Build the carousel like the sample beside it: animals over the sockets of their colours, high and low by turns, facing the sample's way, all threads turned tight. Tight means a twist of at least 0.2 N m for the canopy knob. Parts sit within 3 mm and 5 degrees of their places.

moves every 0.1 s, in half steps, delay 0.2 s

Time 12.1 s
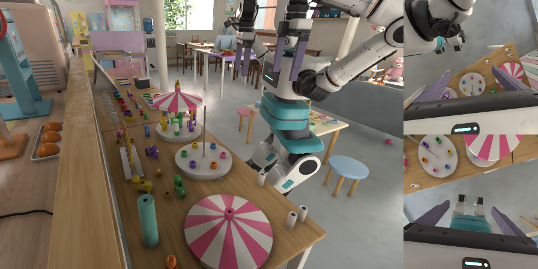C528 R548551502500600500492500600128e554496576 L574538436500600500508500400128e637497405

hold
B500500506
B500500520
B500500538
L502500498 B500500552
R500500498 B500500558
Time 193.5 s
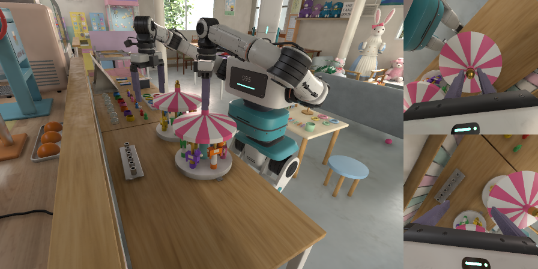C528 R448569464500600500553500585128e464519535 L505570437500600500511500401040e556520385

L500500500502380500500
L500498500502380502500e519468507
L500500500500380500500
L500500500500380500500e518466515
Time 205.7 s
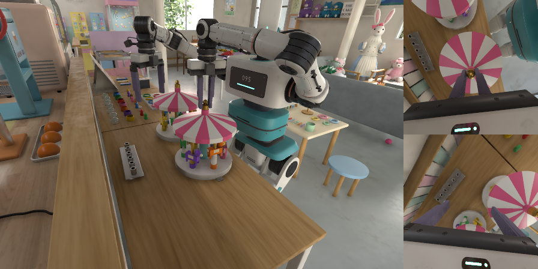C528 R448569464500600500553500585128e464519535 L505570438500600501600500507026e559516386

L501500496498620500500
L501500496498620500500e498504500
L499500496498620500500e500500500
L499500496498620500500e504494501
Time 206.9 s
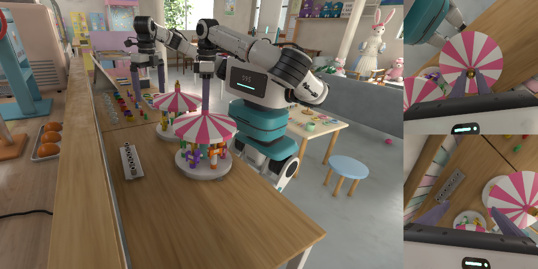C528 R448569464500600500553500585128e464519535 L505570437499600500488500401027e556522384

L501500496
hold
L501500496500502500500
hold
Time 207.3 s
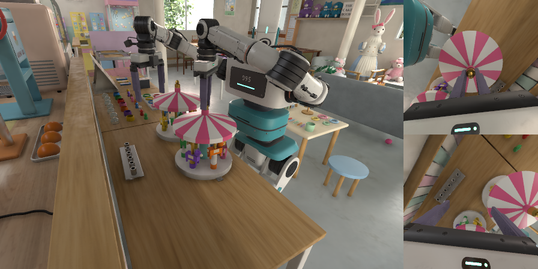C528 R448569464500600500553500585128e464519535 L505570437499600500465500406026e555523384

hold
L501500496498500498514
hold
hold
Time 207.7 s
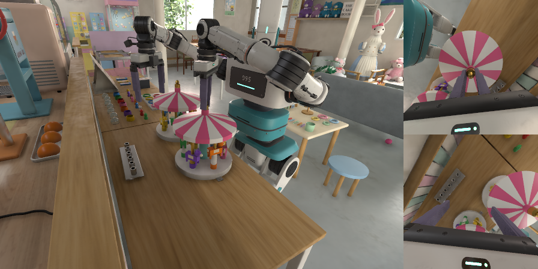C528 R448569464500600500553500585128e464519535 L505570437500600500464500407026e555524384

hold
hold
L502502500500500500500
L502498502
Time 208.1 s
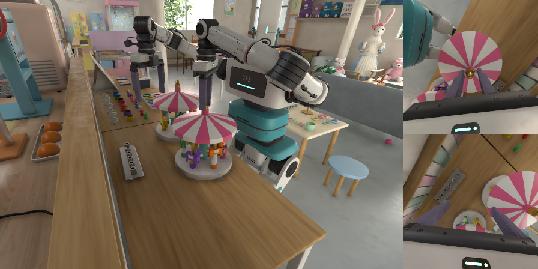C528 R448569463500600500553500585128e464519535 L505570437500600500464500407040e555523384

L502488502
L500472502
L500452502e508466515
L502436498e517446521
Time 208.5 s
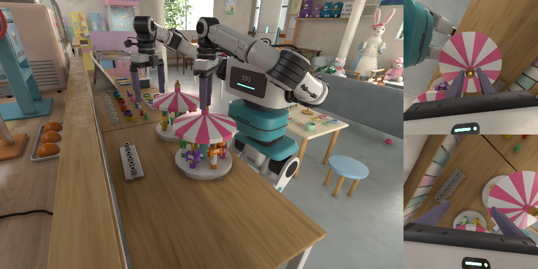C528 R448570464500600500553500585128e464519535 L505568437500600500464500407040e555522385

L510440491500498500500e522454512
L517452481500494500500
L528470464500486500500e538482480
L543482448500478500500e562478468
